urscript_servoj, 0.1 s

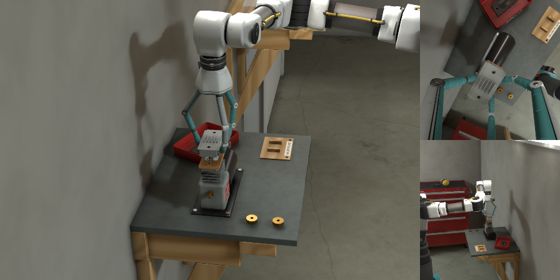R joints 102 20 -82 92 96 -99 -98, 624 -4 981, 0 0 -100, -99 17 0, 57, tips 0 -40 199, 26 19 198, -26 20 199. Torso joints 280. Base. Camera 567 1456 1832, 4 -87 -50, -100 -3 -4
servoj([1.7747, 0.3539, -1.4390, 1.6003, 1.6723, -1.7342, -1.7107])
rq_move(172)
set_thumb([0.000, -0.040, 0.199])
set_index([0.026, 0.019, 0.198])
set_middle([-0.026, 0.020, 0.199])
set_torso([0.280])
set_base([0.000, 0.000, 0.0000])

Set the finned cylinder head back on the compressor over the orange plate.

servoj([1.7530, 0.3599, -1.4494, 1.6148, 1.6528, -1.7165, -1.7065])
rq_move(194)
set_thumb([0.000, -0.027, 0.197])
set_index([0.021, 0.011, 0.196])
set_middle([-0.019, 0.011, 0.197])
